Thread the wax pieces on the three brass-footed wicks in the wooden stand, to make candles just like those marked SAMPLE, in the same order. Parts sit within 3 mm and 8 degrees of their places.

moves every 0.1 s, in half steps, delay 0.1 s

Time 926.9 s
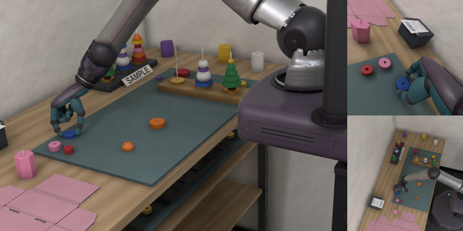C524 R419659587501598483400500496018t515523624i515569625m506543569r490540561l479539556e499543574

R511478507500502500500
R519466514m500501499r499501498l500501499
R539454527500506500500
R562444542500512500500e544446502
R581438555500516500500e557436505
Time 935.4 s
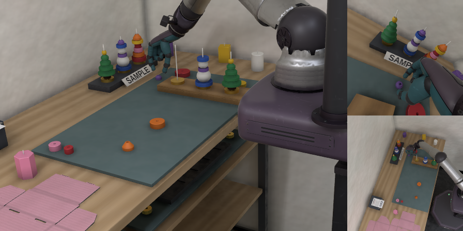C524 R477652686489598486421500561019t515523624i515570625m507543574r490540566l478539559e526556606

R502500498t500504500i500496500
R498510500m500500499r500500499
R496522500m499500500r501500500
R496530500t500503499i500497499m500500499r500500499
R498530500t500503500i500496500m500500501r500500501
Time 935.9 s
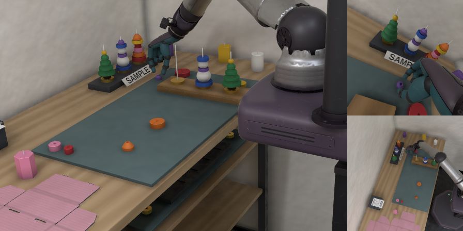C524 R477654686490598486421500561013t515527624i515567625m506543574r490540566l478539559e526557606

R500524500t500503500
R500516498
R502508498t500503500i500496500
Rt500499500i499500500
R502502498t500503499i500496499m500500499r500500498
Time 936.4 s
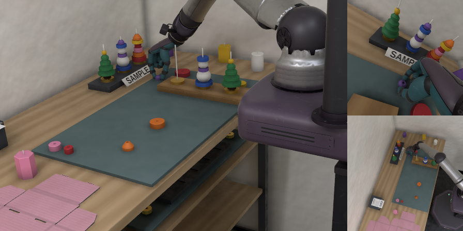C524 R476659687489598486421500561009t515530624i515563626m506543575r490540567l478539559e526561608

Rt500505499i501495498m500500497r500500497l501500497
Ri501494498
Rm500500497r500500497
Rm500500497r500500497l500500498
Rm500500497r500500497l500500498
Rm500500497l500501498
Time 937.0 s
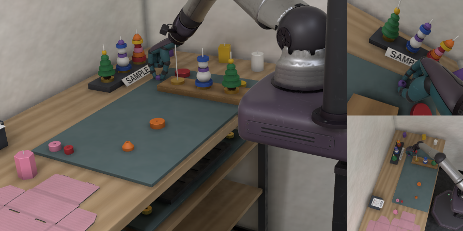C524 R476659687489598486421500561008t515530624i516562625m507543571r490540562l479539556e526561608

R502500498
R502496498m500501498r500501499l500501499
R502488498
R502474496
R502458496m500500499r500501499
R505434493
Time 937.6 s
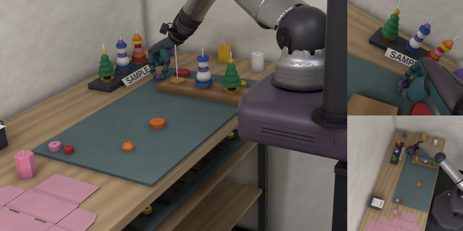C524 R477657687490598486421500561009t515530624i516562625m507544567r490541560l478541554e526560607

R511408489
R518390480
R527382471e510408457
R538386460e515404450
R552394451e523402446
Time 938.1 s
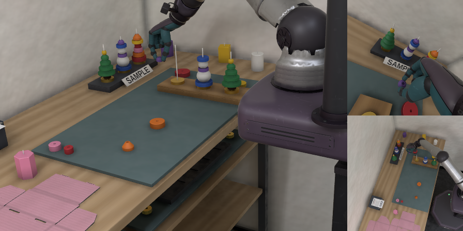C524 R479639684489598486421500562008t515530624i516562625m507544566r490542559l478541554e528546602

R563406440e531402443
R574422431
R581440422
R587458418
R590476413
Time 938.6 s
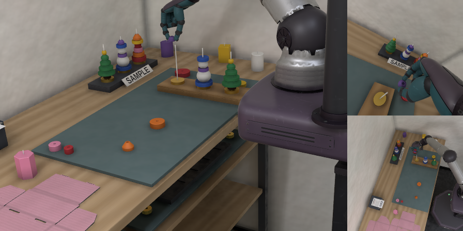C524 R492621672489599487421500562008t515530624i516562625m507544566r490542559l478541554e535525590

R592490413
R583502420
R568510435t501506498i500496499
R548514453
R531514469
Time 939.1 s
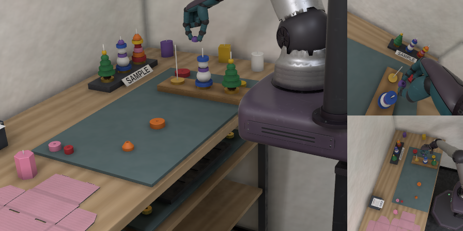C524 R509618655489599487421500562008t515530624i515562625m507544566r490542559l478541554e545513579

R518510482e502498496
hold
hold
R502500498
hold
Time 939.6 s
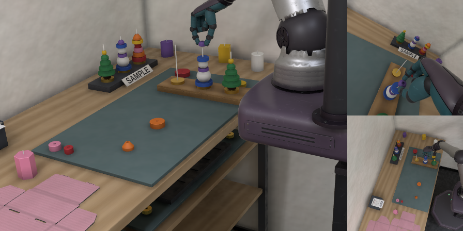C524 R513620651489598486421500561008t515531624i515562625m507544566r490542559l478541554e546512578

hold
R502502498
R502506498
R502510498
R502512498
R502516498
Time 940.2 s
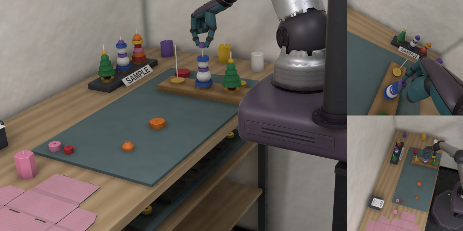C524 R513622651490598486421500561008t515531624i515562625m507544566r490542559l478541554e546512579

R500518498
R500524498
R500528498
R502526498
R502520498t500504499i500497499
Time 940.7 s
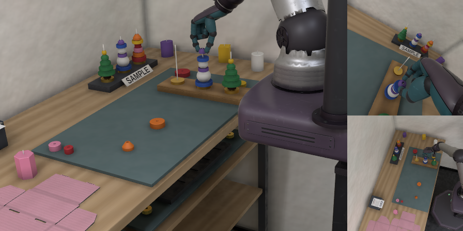C524 R513627651490598486421500561008t515531624i515562625m507544566r490542559l478541554e546514581

R502512500t500501500i500499500
Rt500499500i500501500
R502502498t500497500i500503500
Rt500495500i500505500
hold
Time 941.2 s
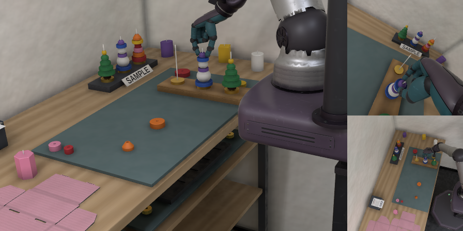C524 R513629651489598486421500561011t515528624i515565625m507544566r490542559l478541554e546515583

Ri500504500m500500502r500500502l500500502
Rt500498500m500498504l500499504
Ri500502500m500499504
Rm500500505r500500502l501499503
Rt500499500m499501504l501499502
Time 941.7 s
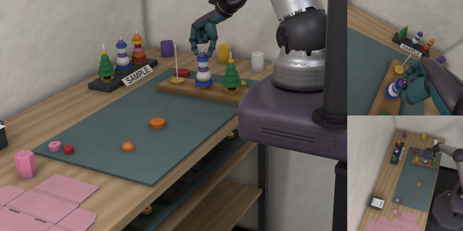C524 R513629651489598486421500561017t515524624i515570625m507543570r490542561l478540557e546515583

Rm500500502r500500502
Rm500500502r499500502l500500501
Rm500500501
Rr500500502
R502492500t500487500i499513500
R502480500t500484500i499515500r500499501
R500462502i500513500r500499501
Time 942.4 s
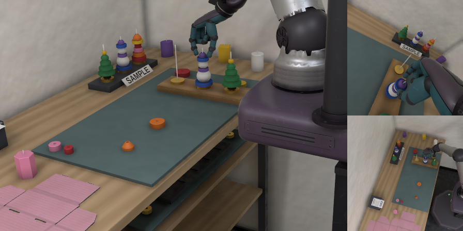C524 R513629651489598486421500561022t515522624i515573625m506543574r490541565l479539559e546515583

R497442508
R489438529498500502500
R477448558494500505500
R469482581492500505500
R467520594493500507500
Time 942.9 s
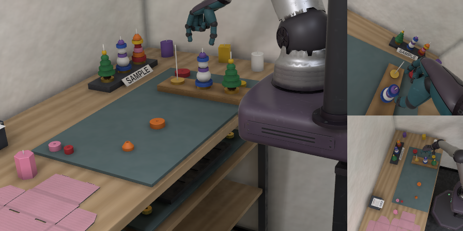C524 R511619655488598485421500561042t515508624i515585625m506543574r490540566l479539559e545514580

R467552594493500507500
R466570588493500507500
R470580583495500507500e478604584
R471586579495500507500e481612578
R473590575494500505500
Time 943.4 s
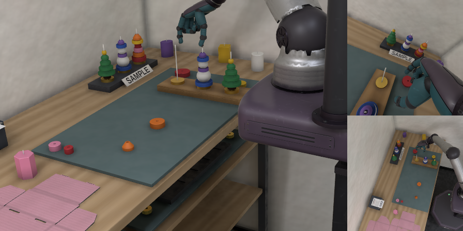C524 R504628674485597479421501561042t515508624i515585625m506543574r490540566l479539559e541531598

R473594573494502505500
R476586563496502504500
R480572548498502504500
R487550531500500504500
R494532519
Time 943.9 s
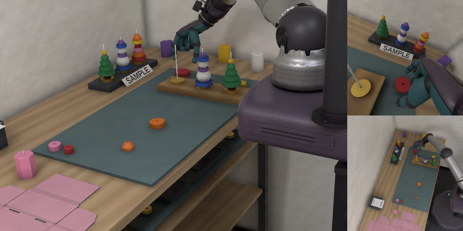C524 R499647689482595475421501561042t515508624i515585625m506543574r490540566l479539559e540556611

R497518510500500502500
R498508504
hold
hold
hold
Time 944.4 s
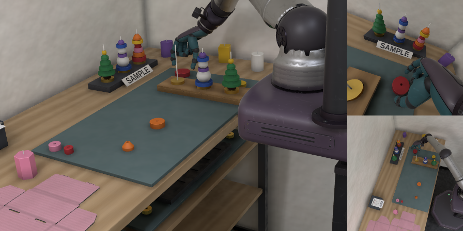C524 R498652692481595475421500561042t515508624i515585625m506543574r490540566l479539559e540563613

hold
hold
R500498496
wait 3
R498508498
R496520500t500502500i500499500
R496530500t500507500i500495500m500500499r500500499
R498530500m500500501r500500501
R500524498i500495500r500500501
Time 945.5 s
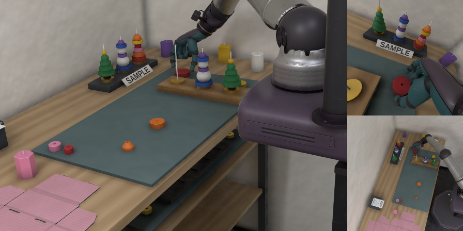C524 R497655692481595475421500561039t515510624i515584625m506543574r490540566l479539559e540565614

R500516498t500504500i500495500m500500501
R500508498i500495500
Rt501503500i500495500
Rt501500500i500499500r500500499
Rt500505500i500495500m500500498r500500498l500500499
Rt500508499i501492499m500500497r500500497l501500497
